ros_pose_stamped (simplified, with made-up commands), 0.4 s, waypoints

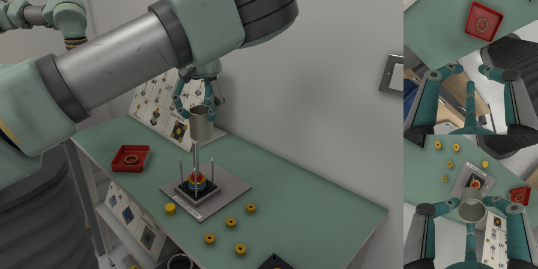R 512 -121 267, -1 0 -100, 5 100 0, 52, tips 0 -31 146, 30 17 146, -31 18 146. L 411 259 219, -1 0 -100, 0 -100 0, 34, tips 0 25 146, 21 -13 147, -22 -13 147. Base. Camera 81 -571 566, 60 63 -50, 71 -70 -3
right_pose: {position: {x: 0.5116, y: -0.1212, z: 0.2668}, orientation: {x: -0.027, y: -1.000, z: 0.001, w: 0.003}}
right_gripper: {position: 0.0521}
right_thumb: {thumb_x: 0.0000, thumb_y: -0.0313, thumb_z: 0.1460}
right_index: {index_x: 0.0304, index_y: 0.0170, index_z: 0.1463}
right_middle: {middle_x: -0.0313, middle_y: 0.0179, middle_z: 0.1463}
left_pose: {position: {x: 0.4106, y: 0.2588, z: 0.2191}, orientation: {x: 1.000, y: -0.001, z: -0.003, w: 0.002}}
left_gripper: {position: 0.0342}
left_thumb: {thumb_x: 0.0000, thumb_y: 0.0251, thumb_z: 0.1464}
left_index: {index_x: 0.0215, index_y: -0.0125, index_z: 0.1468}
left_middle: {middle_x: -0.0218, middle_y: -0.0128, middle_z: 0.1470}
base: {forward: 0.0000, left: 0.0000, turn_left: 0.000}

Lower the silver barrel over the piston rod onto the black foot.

right_pose: {position: {x: 0.5090, y: -0.0998, z: 0.2545}, orientation: {x: -0.027, y: -1.000, z: -0.001, w: 0.003}}
right_gripper: {position: 0.0376}
right_thumb: {thumb_x: 0.0000, thumb_y: -0.0251, thumb_z: 0.1443}
right_index: {index_x: 0.0183, index_y: 0.0110, index_z: 0.1426}
right_middle: {middle_x: -0.0196, middle_y: 0.0124, middle_z: 0.1433}
left_pose: {position: {x: 0.4105, y: 0.2594, z: 0.2189}, orientation: {x: 1.000, y: -0.001, z: -0.003, w: 0.002}}
left_thumb: {thumb_x: 0.0000, thumb_y: 0.0249, thumb_z: 0.1472}
left_index: {index_x: 0.0218, index_y: -0.0126, index_z: 0.1470}
left_middle: {middle_x: -0.0216, middle_y: -0.0128, middle_z: 0.1471}
base: {forward: 0.0000, left: -0.0001, turn_left: 0.000}
